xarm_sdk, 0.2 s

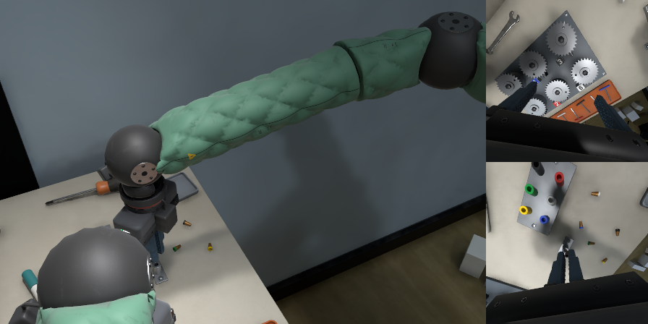R 963 -53 57, 0 0 -100, 0 -100 0, 8. L 802 212 184, 0 0 -100, 0 -100 0, 110. Camera 601 378 718, 32 -69 -65, -91 -41 0
right.set_servo_cartesian([963.2, -52.9, 56.7, 179.9, 0.0, 0.0])
right.set_gripper_position(62)
left.set_servo_cartesian([801.6, 211.7, 184.3, -180.0, 0.1, 0.0])
left.set_gripper_position(850)

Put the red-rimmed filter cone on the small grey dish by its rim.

right.set_servo_cartesian([969.4, -72.7, 61.1, 180.0, 0.1, 0.0])
right.set_gripper_position(63)
left.set_servo_cartesian([801.6, 211.6, 184.0, -179.9, 0.0, 0.0])
